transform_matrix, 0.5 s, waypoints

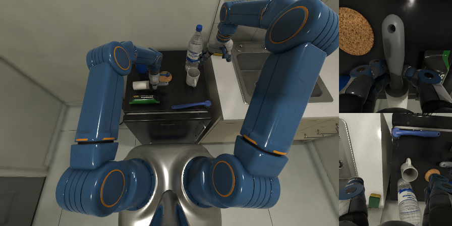R 575 -246 266, 0 0 -100, 0 100 0, 115, tips 0 -72 116, 15 70 117, -15 70 117. L 582 72 65, 2 6 -100, -100 -2 -2, 17, tips 0 21 115, 15 -20 117, -15 -19 117. Camera 41 -2 801, 41 -1 -91, -3 -100 0
right matrix: -1.000 0.000 -0.001 0.575 0.000 1.000 0.000 -0.246 0.001 0.000 -1.000 0.266; gripper: 0.115; thumb: 0.000 -0.072 0.116; index: 0.015 0.070 0.117; middle: -0.015 0.070 0.117
left matrix: 0.022 -1.000 0.020 0.582 -0.998 -0.020 0.055 0.072 -0.055 -0.021 -0.998 0.065; gripper: 0.017; thumb: 0.000 0.021 0.115; index: 0.015 -0.020 0.117; middle: -0.015 -0.019 0.117

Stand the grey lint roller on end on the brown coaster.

right matrix: -1.000 0.000 0.000 0.575 0.000 1.000 0.000 -0.246 0.000 0.000 -1.000 0.266
left matrix: 0.222 -0.923 0.315 0.608 -0.878 -0.329 -0.346 0.056 0.423 -0.199 -0.884 0.131; gripper: 0.003; thumb: 0.000 0.000 0.101; index: 0.015 -0.001 0.106; middle: -0.015 -0.001 0.106
